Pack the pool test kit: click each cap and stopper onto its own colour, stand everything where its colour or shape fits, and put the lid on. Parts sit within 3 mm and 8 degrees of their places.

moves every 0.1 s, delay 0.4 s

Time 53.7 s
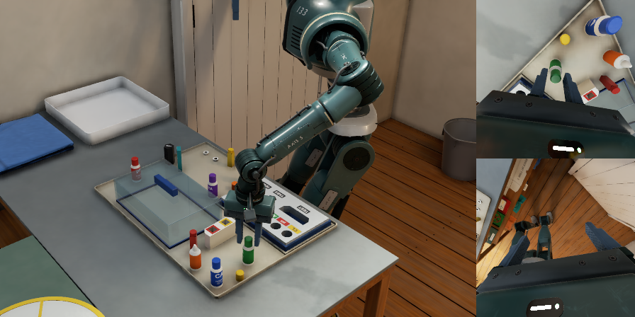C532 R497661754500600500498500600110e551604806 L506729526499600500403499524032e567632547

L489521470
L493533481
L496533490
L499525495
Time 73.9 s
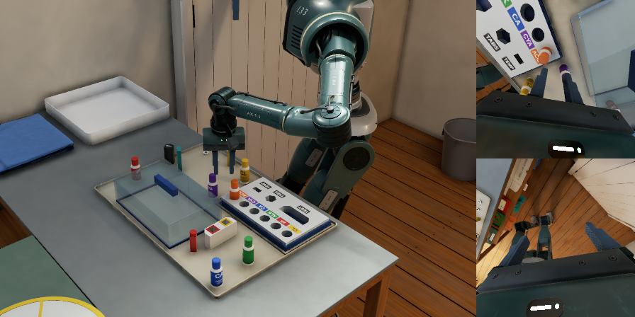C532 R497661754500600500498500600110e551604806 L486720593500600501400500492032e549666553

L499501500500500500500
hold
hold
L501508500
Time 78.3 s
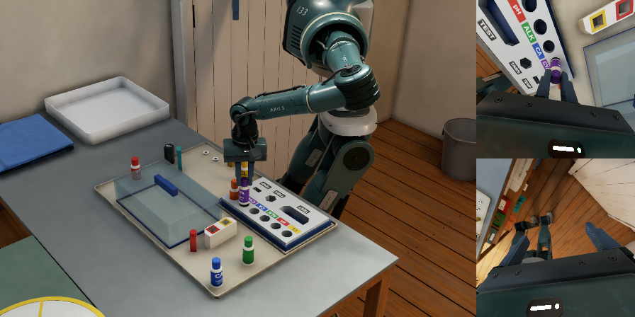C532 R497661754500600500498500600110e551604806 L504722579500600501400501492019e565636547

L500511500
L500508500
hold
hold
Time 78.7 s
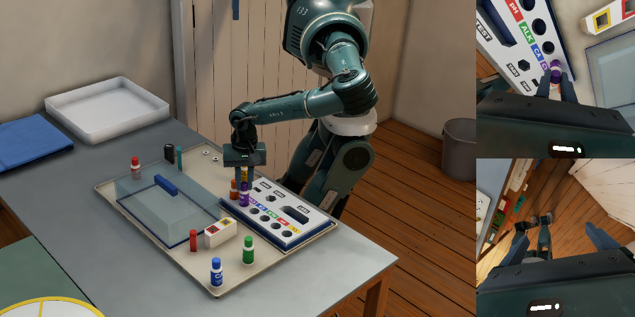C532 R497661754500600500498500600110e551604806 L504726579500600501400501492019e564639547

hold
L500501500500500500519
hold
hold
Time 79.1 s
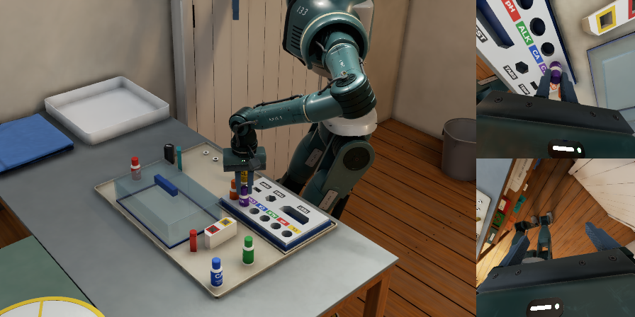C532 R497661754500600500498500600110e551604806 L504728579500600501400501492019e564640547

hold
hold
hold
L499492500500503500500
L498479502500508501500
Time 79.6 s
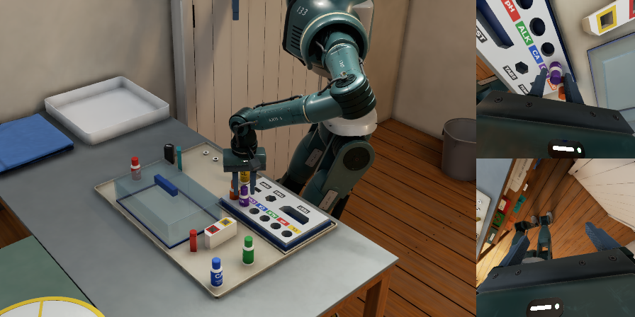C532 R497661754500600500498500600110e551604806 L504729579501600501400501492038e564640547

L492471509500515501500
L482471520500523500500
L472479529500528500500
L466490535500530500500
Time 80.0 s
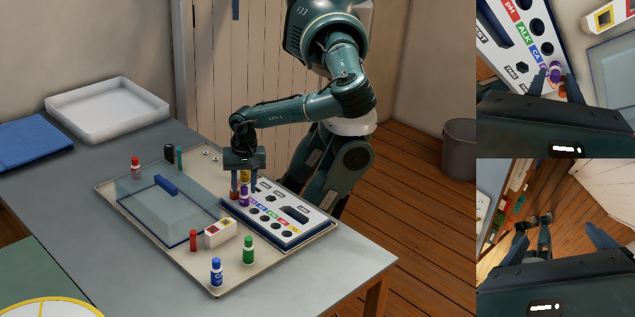C532 R497661754500600500498500600110e551604806 L503725579500600501400500497038e564638547

L464498538500529500500e456562516
L463500540500529500500e451551522
L463501539500529500500
L463501539500529500500
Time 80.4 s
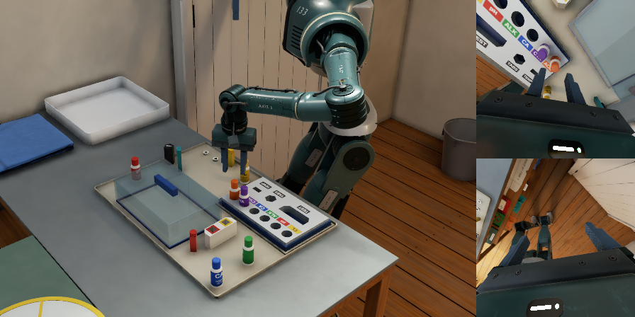C532 R497661754500600500498500600110e551604806 L495716588500600501404499529038e560646547

L464502539500529500500
L464503539500529501500
L465505538500529501500
L464507538500529500500
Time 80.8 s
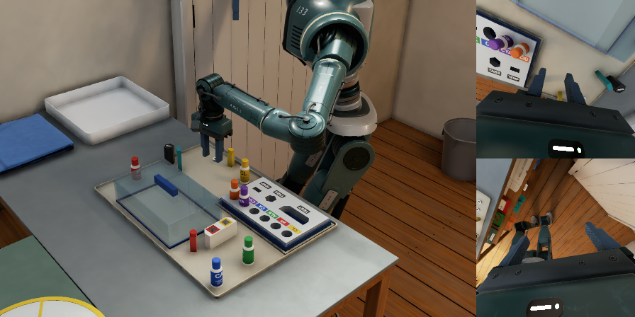C532 R497661754500600500498500600110e551604806 L479716605500600501426500567038e541669556

L468509534500526500500
L475510527500521501500
L484510517501515501500
L492508508501508501500
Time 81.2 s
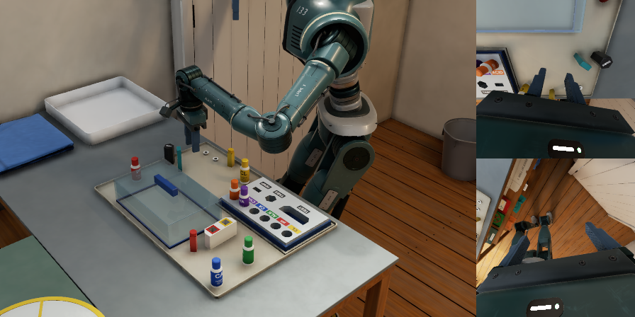C532 R497661754500600500498500600110e551604806 L463717624501600500465500594038e518677574

L497505503500504500500
hold
hold
hold
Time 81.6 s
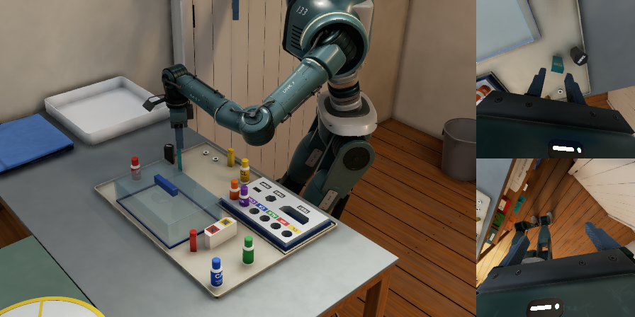C532 R497661754500600500498500600110e551604806 L455721632500600500487500599038e511678581

hold
L500510500500499501500
L500520500500498501500
L500522499500498500500
L500518500
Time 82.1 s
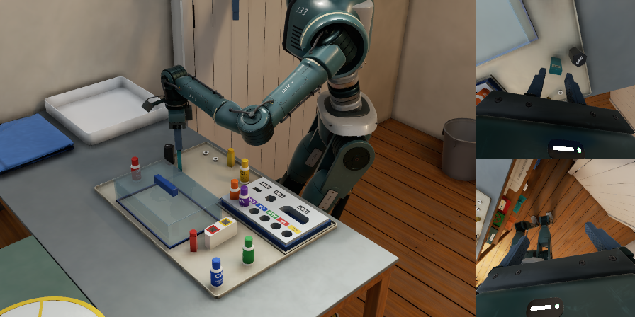C532 R497661754500600500498500600110e551604806 L455722632500600500489500599038e511678582

L500510500
hold
L500500500
hold
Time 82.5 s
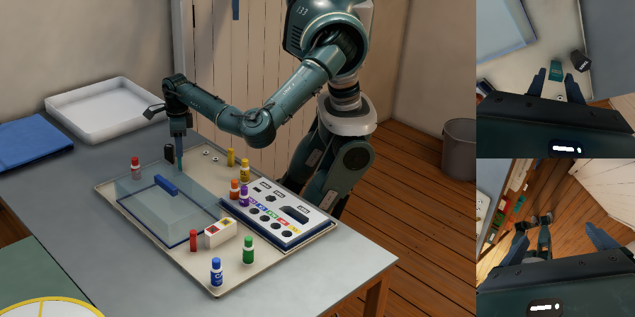C532 R497661754500600500498500600110e551604806 L455730632500600500487500599038e513681583

L500501500500500500483
hold
L500500500
hold
L501498499
L506488496500497500494
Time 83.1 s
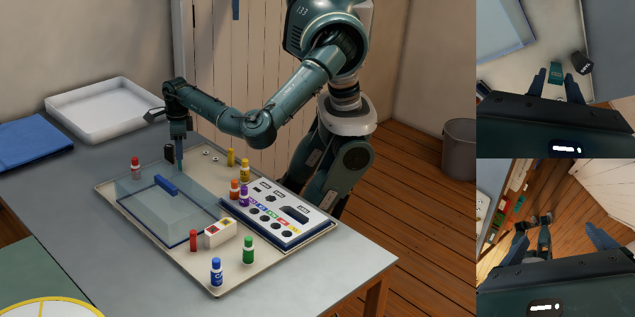C532 R497661754500600500498500600110e551604806 L455731632500600500487500599028e513681583

L514479492500494500500
L527478484500491500500e517492475
L539483477500489499500
L545488473500488499500
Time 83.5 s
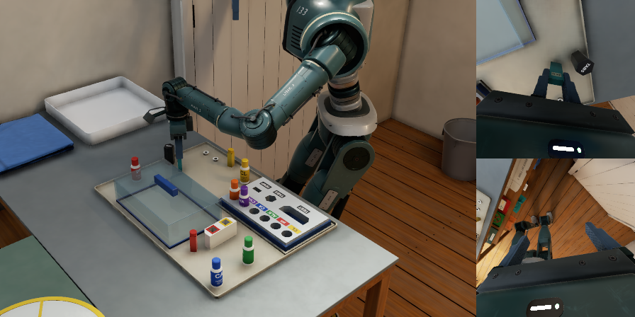C532 R497661754500600500498500600110e551604806 L455730632500600500487500599025e513681583

L546492473500487500500
L547496472500487500500
L548498472500487499500
L547500472501488499500
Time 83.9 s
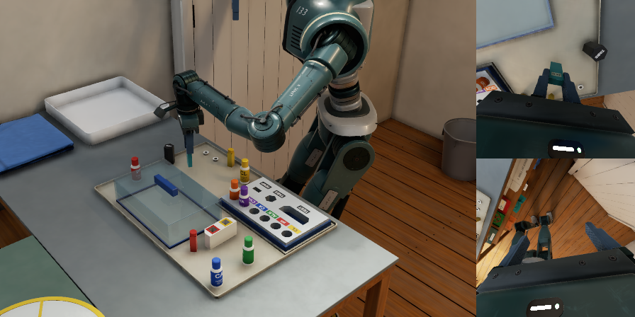C532 R497661754500600500498500600110e551604806 L468722624499600500473499596025e523678570

L547501472500487499500
L547501472500487500500
L546502473500488500500
L538503478500490499500
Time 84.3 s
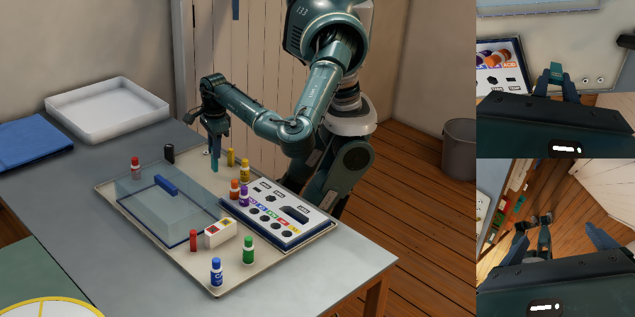C532 R497661754500600500498500600110e551604806 L487720612499600501456499590025e543670556

L529503483500492499500
L517503489500495500500
L509502494
L503501498500499500500
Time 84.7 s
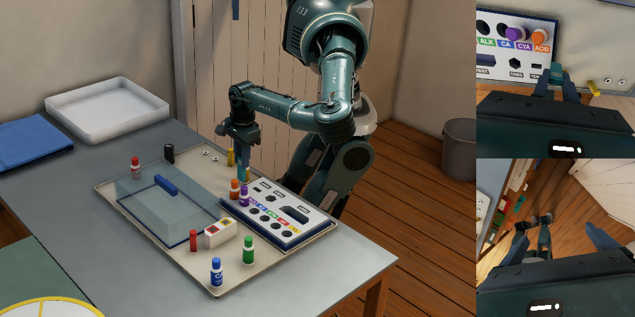C532 R497661754500600500498500600110e551604806 L506721600499600501440499580025e560648547

hold
hold
L500504500
L501507499500501500500
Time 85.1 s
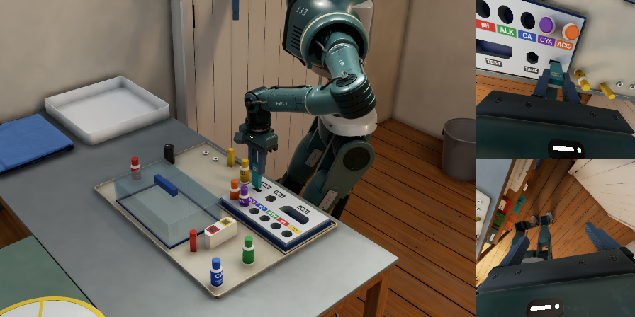C532 R497661754500600500498500600110e551604806 L513722596499600501435499576025e564639547

L501508499
L501507500
L500508501
L500510500
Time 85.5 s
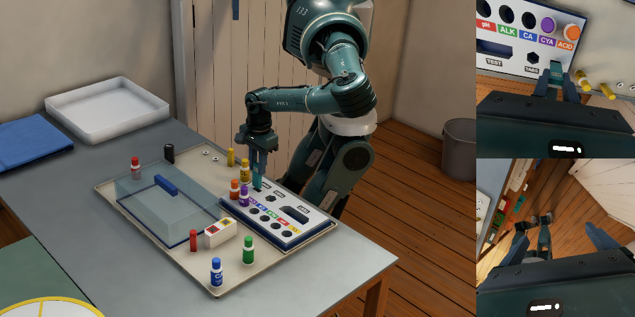C532 R497661754500600500498500600110e551604806 L513723596499600501435499576025e564640547

L500511500
L500512500
L500508500
hold
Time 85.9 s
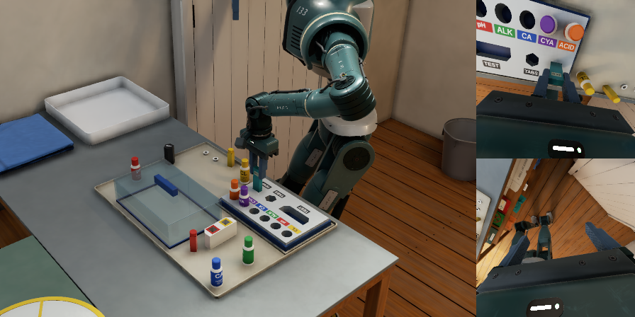C532 R497661754500600500498500600110e551604806 L513727596499600501436499576025e563642547

hold
hold
L500502500500500500510
L500502500500500500509
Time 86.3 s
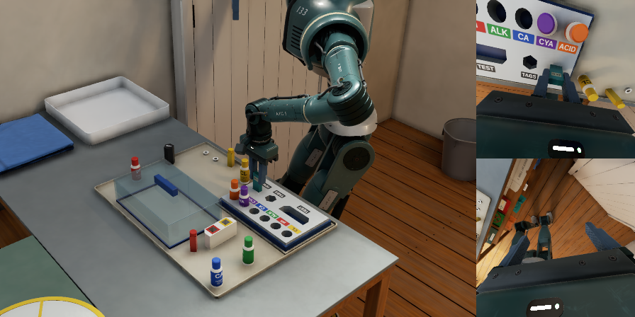C532 R497661754500600500498500600110e551604806 L513730596499600501436499576025e563644547

hold
hold
L500493500
L500483500
L497476505
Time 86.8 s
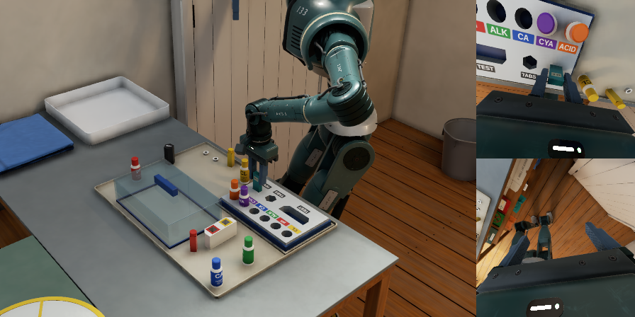C532 R497661754500600500498500600110e551604806 L513731596499600501436499576034e563645547

L494475513
L489481523
L484490531
L483499533500499500500
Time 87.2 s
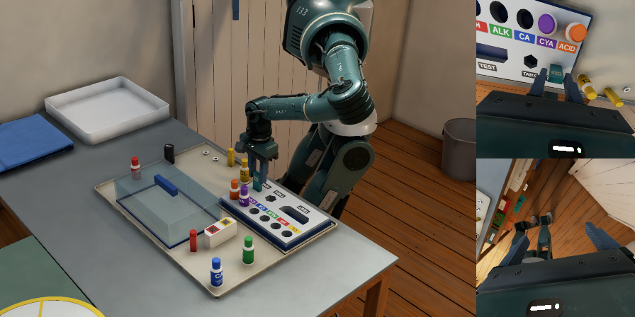C532 R497661754500600500498500600110e551604806 L513726596499600501436499576034e563642547

L485504531e471547514
L489506522
L494506512
L498504505
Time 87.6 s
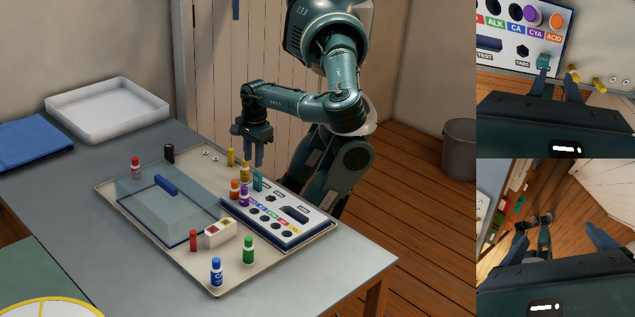C532 R497661754500600500498500600110e551604806 L508719607499600501436499576034e555659549

hold
hold
hold
L500509501500500500497
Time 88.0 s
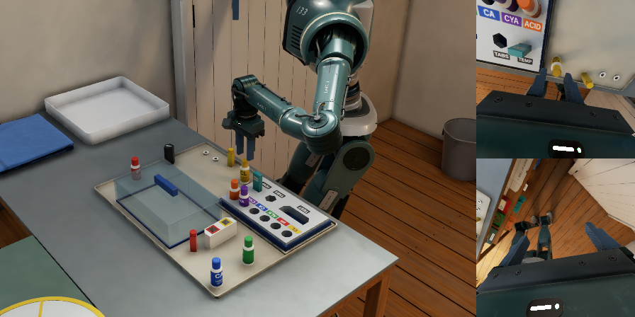C532 R497661754500600500498500600110e551604806 L504722615499600501435499576034e549668553

L501517501500500500497
L501518501
L500514500
L500508500
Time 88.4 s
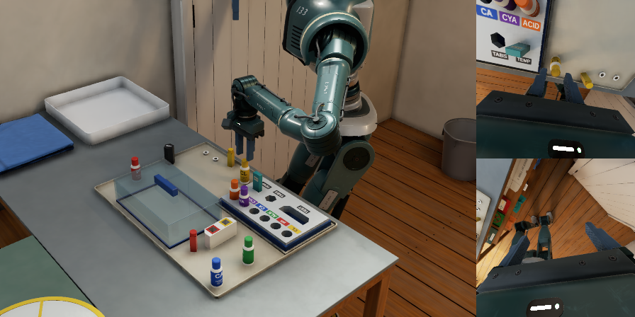C532 R497661754500600500498500600110e551604806 L504723615499600501435499576031e549668553

hold
hold
L500500500500500500469
hold
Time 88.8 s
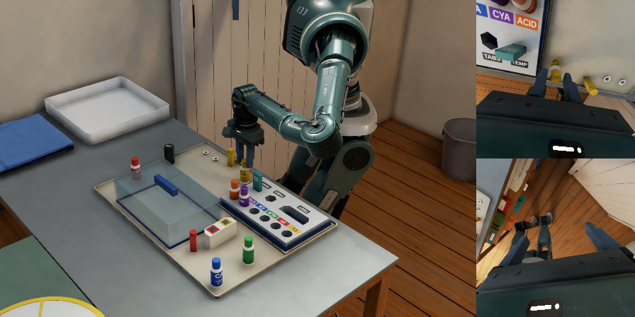C532 R497661754500600500498500600110e551604806 L504729616499600501435499576031e550670554

hold
hold
L500497500
L499485499
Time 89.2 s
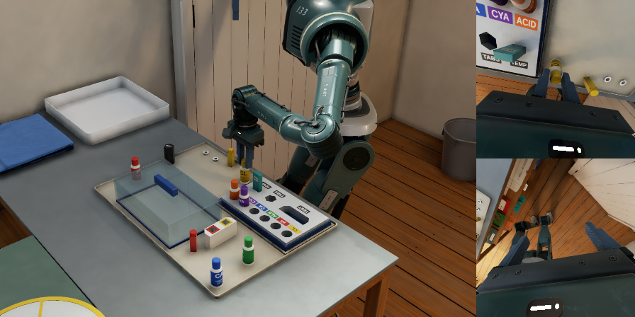C532 R497661754500600500498500600110e551604806 L504729616499600501435499576020e550670554

L499471496
L502460489
L505455481
L510459471
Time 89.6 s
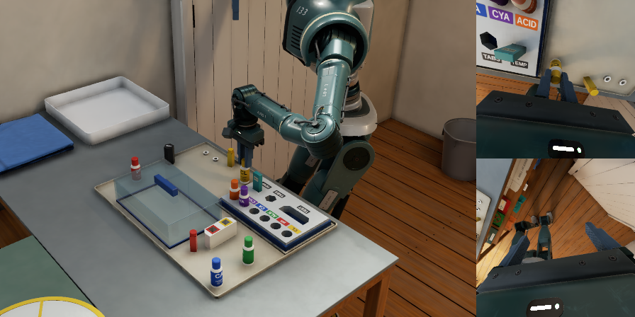C532 R497661754500600500498500600110e551604806 L504727616499600501435499576019e549670554

L514469463501500499500
L517482456
L519492451
L520498449e542429516
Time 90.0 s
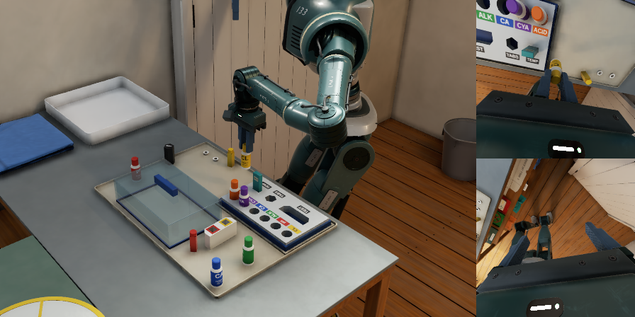C532 R497661754500600500498500600110e551604806 L506709607499600501435499576019e555654549

L521500449
L521502449
L521504449
L521507450
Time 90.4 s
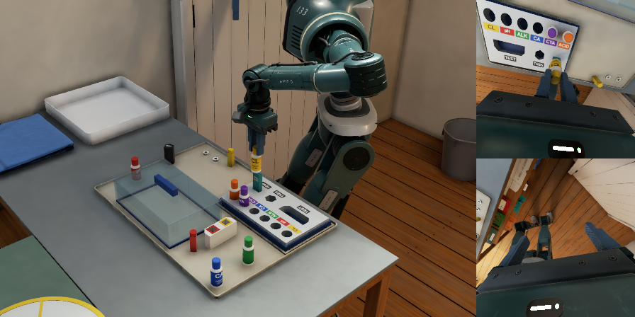C532 R497661754500600500498500600110e551604806 L514705587500600502435498576019e574621550

L521512451
L521519453
L519524458
L514526469
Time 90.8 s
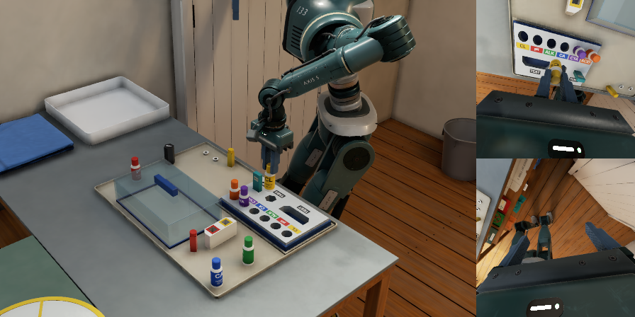C532 R497661754500600500498500600110e551604806 L522707566500600502435498576019e584608557

L508524482
L504517492
L502510497
L501504499499500500500
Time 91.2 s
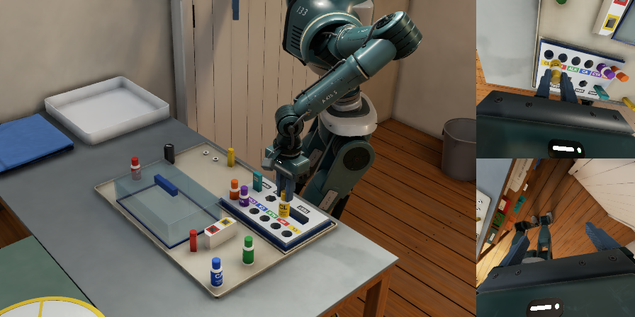C532 R497660754500600500498500600110e551604806 L530716548500600502435499576019e585610557

hold
L499499501
hold
hold
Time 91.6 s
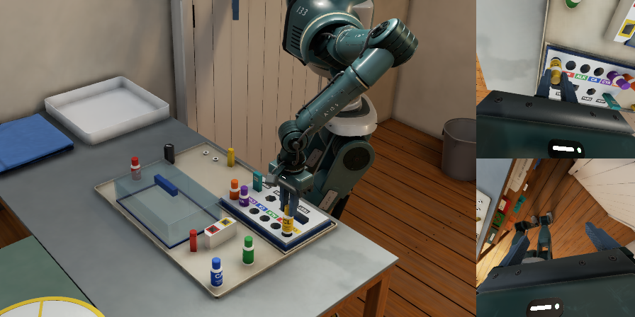C532 R497661754500600500498500600110e551604806 L531721546500600501435499576019e583612555

hold
L500503500
L500506500
L500507500
L500507500
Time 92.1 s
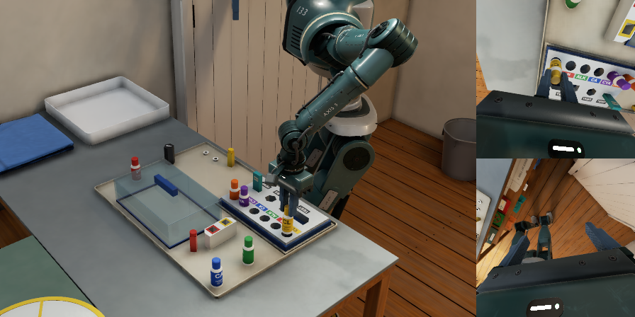C532 R497661754500600500498500600110e551604806 L531721546500600501435500576019e583612555

L500508500
L500510500
L500511500
L500512501
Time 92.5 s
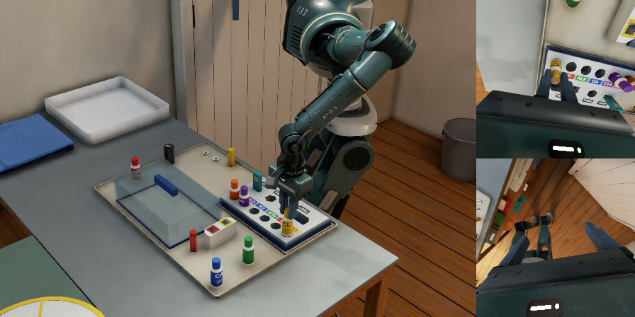C532 R497661754500600500498500600110e551604806 L531724546500600501435499576019e582613554

L500507500
hold
L500502500
hold
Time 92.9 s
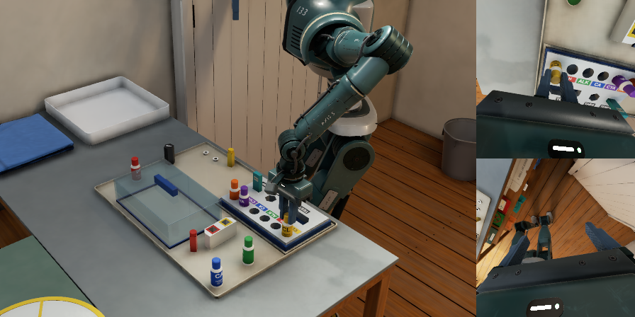C532 R497661754500600500498500600110e551604806 L531728546500600501435500576019e580616553

L500502500500500500513
hold
hold
hold
L500497500
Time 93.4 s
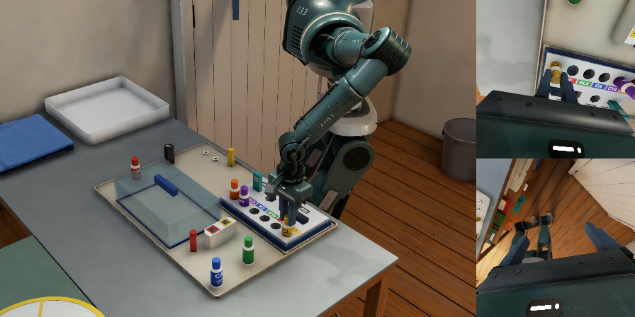C532 R497661754500600500498500600110e551604806 L531729546500600501435500576019e580616553

L499486500
L497476498
L485478486
L473487475
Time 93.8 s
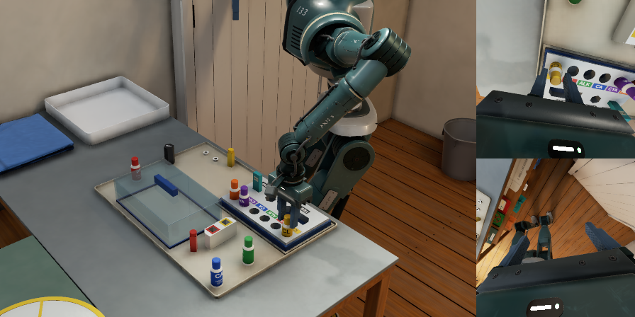C532 R497661754500600500498500600110e551604806 L531729546500600501435500576032e580616553

L465495468
L464498467
L464499467
L464499466
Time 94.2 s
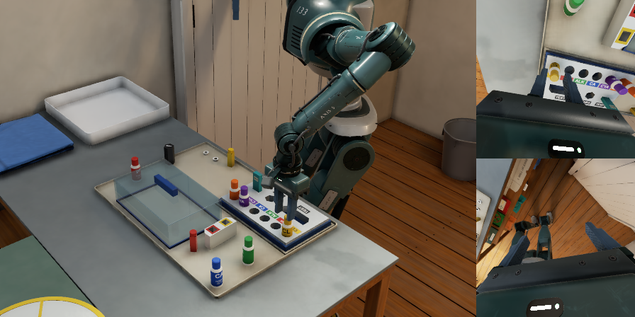C532 R497661754500600500498500600110e551604806 L525721541500600501435500576032e581616553

L464500466
L464501466
L464502466
L465503467
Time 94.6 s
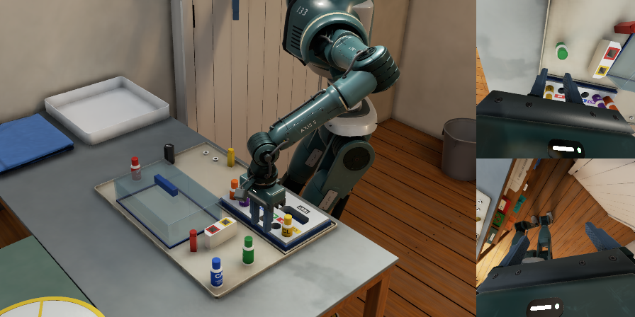C532 R497661754500600500498500600110e551604806 L509720527500600501435499576032e572629548

L471504472
L477504478
L485504486
L492503493
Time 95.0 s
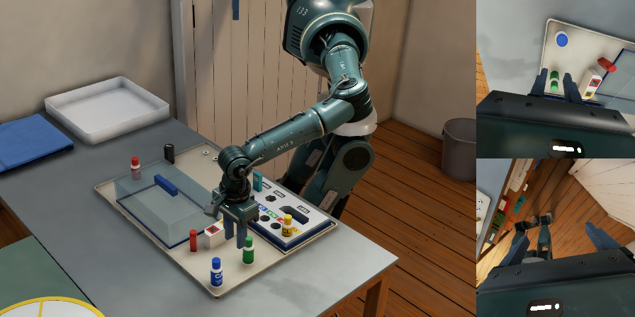C532 R497661754500600500498500600110e551604806 L494721513500600502435499576032e558647547

L497501496
hold
hold
hold
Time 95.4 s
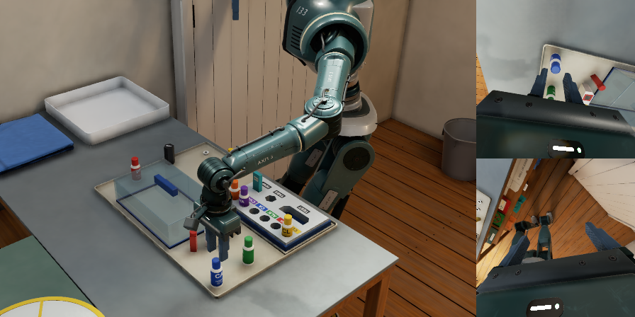C532 R497661754500600500498500600110e551604806 L487723508501600501435499576032e547656550

L500508499
L500516499500501500500
L500518500
L500514500
L500508499
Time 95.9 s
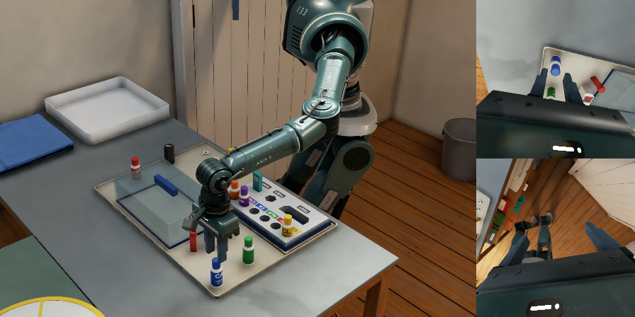C532 R497661754500600500498500600110e551604806 L487723507500600500435500576032e547656550

hold
hold
hold
L500499500500500500468
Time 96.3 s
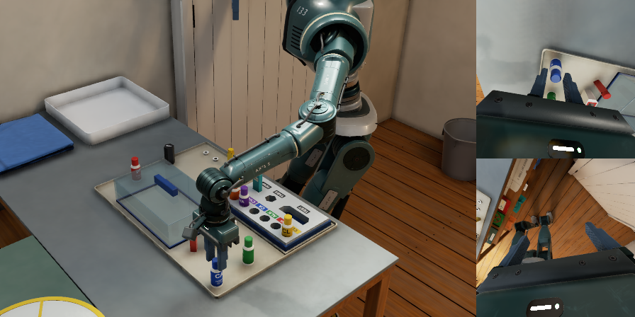C532 R497661754500600500498500600110e551604806 L487729507501600501436500577032e545658551

hold
hold
hold
L500498501500499500500
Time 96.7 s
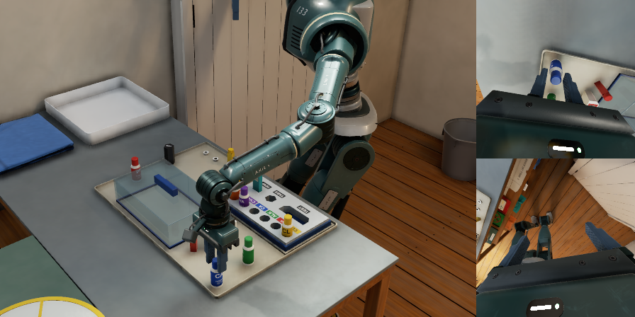C532 R497661754500600500498500600110e551604806 L487730507501600501436500577032e545659552

L502487505500495500500
L504474512500491500500
L509470525500486500500
L514474539500482500500
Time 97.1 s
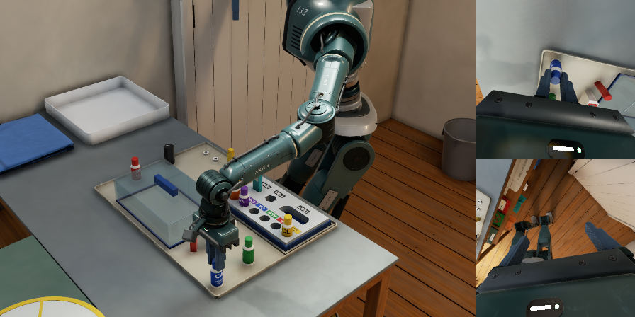C532 R497661754500600500498500600110e551604806 L487729507501600501436500576019e545659551

L518481548500480500500
L519487552501480500500
L519493555501479500500e527466501
L520498555501479500500
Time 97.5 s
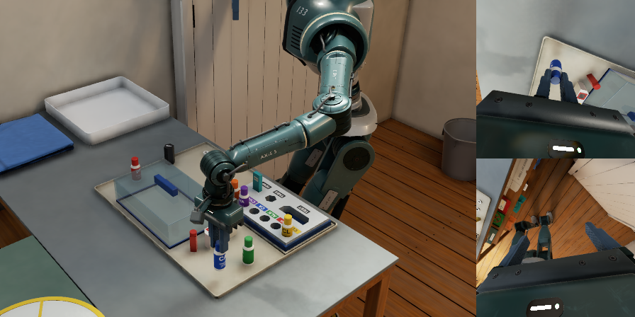C532 R497661754500600500498500600110e551604806 L490719517500600500422500563019e558648547

L519500555501478501500
L520503555501479500500
L519506555501479500500
L518508553501479500500
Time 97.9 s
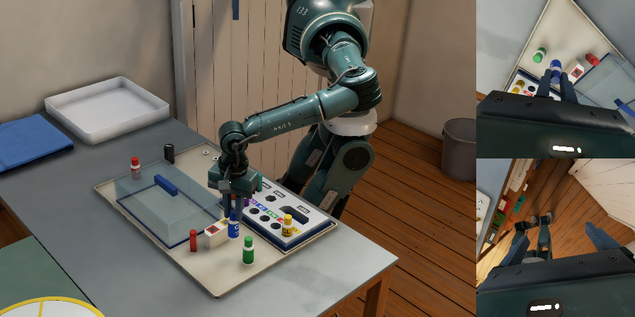C532 R497660754500600500498500600110e551603806 L498715539500600499407500537019e569633547

L515510543501482500500
L511511530501487500500
L506510517501492500500
L502507508500495500500
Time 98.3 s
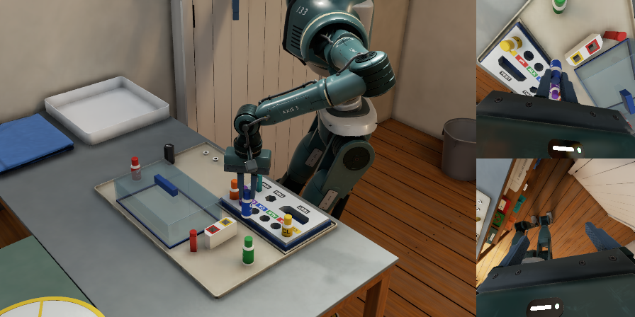C532 R497661754500600500498500600110e551604806 L507717561499600500400499507019e574627549

L501504503
hold
hold
hold
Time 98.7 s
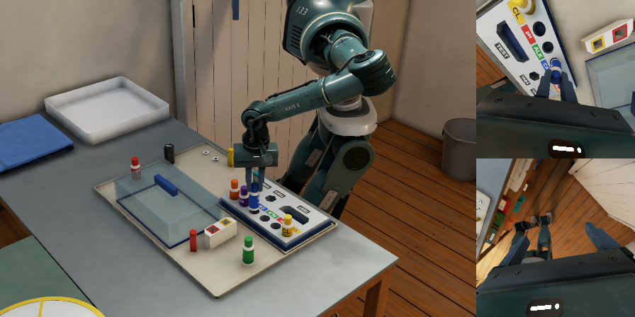C532 R497661754500600500498500600110e551604806 L510720570499600501400499493019e573627549

L499502499
L499505498501500499500
L500506499
L500507500
L500508500
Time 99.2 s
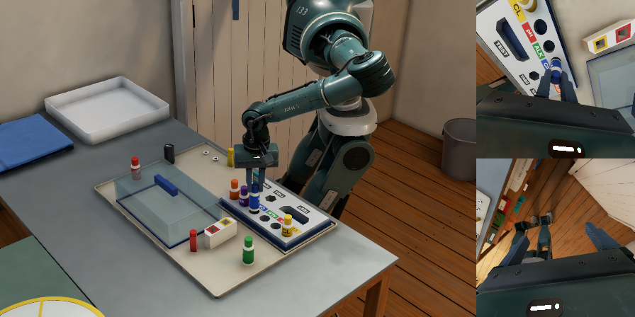C532 R497661754500600500498500600110e551604806 L510721570499600500400499493019e572628548

L500510500
L500512500
L500512500
L500507500
